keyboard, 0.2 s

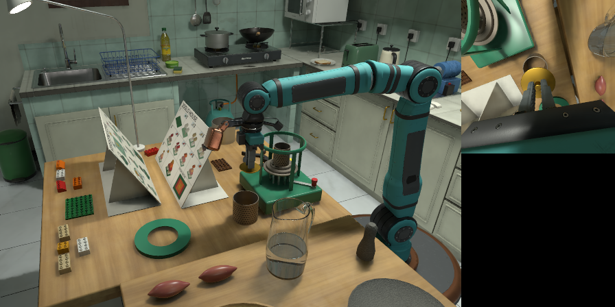R 68 582 1033, -1 100 0, 26 0 -96, 12. Base. Camera 811, 0 47 88, 100 -1 0

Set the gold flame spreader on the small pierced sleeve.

> d26 r26 w36 e1 x12
